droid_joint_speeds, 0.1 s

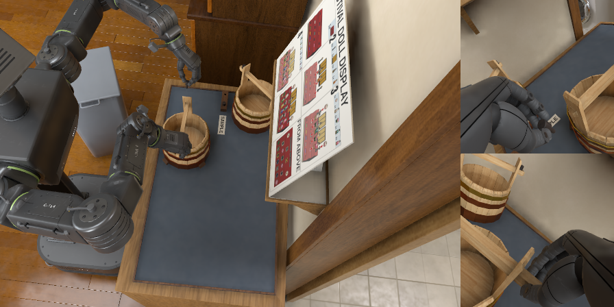R joints 116 17 -108 122 62 -69 112, 439 58 199, 4 17 -99, 99 10 6, 10, tips 14 25 105, 18 49 105, 4 47 106, -10 46 102, -24 43 92. L joints 103 88 -90 125 95 -61 29, 433 281 237, -7 -25 -97, -97 26 0, 7, tips 12 -29 104, 20 -49 105, 5 -49 105, -8 -35 51, -18 -33 47. Torso joints 618. Base. Camera 571 -463 1183, 2 46 -89, 99 8 6

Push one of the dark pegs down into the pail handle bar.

[0.00, 0.00, 0.00, 0.00, 0.00, 0.00, 0.00, 0.83, 0.003, -0.024, 0.002, 0.003, 0.012, 0.002, 0.000, 0.013, 0.002, 0.000, 0.011, 0.000, 0.000, 0.012, 0.000, 0.00, 0.00, 0.00, 0.00, 0.00, 0.00, 0.00, 1.00, 0.000, 0.000, 0.000, 0.000, 0.000, 0.000, 0.000, 0.000, 0.000, 0.000, 0.000, 0.000, 0.000, 0.000, 0.000, 0.000, 0.000, 0.000, 0.00]
